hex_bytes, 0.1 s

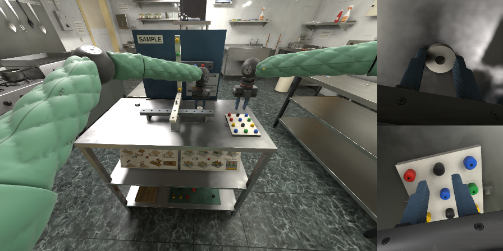R 295 354 633, 0 100 0, 100 0 -3, 32. L 75 416 748, 0 100 0, -100 0 4, 36. Camera 429, 0 61 79, 100 0 0

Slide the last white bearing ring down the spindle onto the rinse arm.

800800800800800800B5980380E7B5800800800C33
